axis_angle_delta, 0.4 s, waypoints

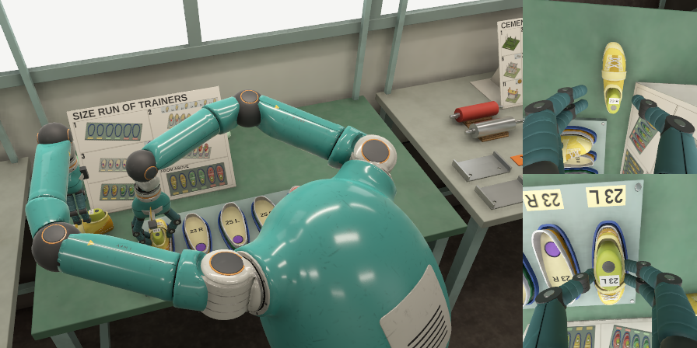R 427 175 72, 1 1 -100, 50 87 1, 34, tips 0 -26 145, 12 25 146, -12 26 146. L 621 269 104, 1 -1 -100, 87 -49 1, 63, tips 0 40 145, 12 -40 146, -12 -39 146. Base. Camera -340 557 1015, 53 -52 -67, -72 -70 -2

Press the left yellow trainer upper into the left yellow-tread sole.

right position: -0.1 -0.1 -2.0; gripper: 1.9; thumb: 0.0 3.1 -1.3; index: 0.0 -2.7 -1.0; middle: 0.0 -2.8 -1.0
left position: 0.0 0.0 0.0; gripper: 6.4; thumb: 0.0 0.0 0.0; index: 0.0 0.0 0.0; middle: 0.0 -0.1 0.0
base: 0.0 0.0 0.0
